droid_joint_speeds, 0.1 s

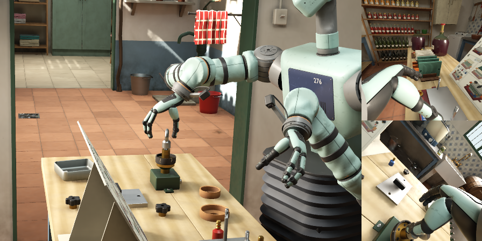R joints 82 41 -54 103 90 -130 132, 571 -93 160, 1 0 -100, 95 -32 1, 53, tips 13 6 105, 18 73 105, 3 72 105. L joints 39 33 4 119 43 -135 150, 574 376 191, 71 -7 -70, -10 -100 0, 81, tips 13 10 103, 18 -89 104, 3 -90 105. Torso joints 182. Base. Camera 1381 1292 571, -52 -83 -23, -85 52 5

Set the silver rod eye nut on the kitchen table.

[-0.03, 0.38, -0.02, 0.51, 0.30, -0.11, 0.28, 0.33, 0.000, 0.000, 0.000, 0.000, 0.000, 0.000, 0.000, 0.000, 0.000, -0.01, 0.01, 0.00, -0.01, 0.00, 0.02, 0.00, 0.00, 0.000, 0.000, 0.000, 0.000, 0.000, 0.000, 0.000, 0.000, 0.000, 0.000, 0.000, 0.000, 0.00]
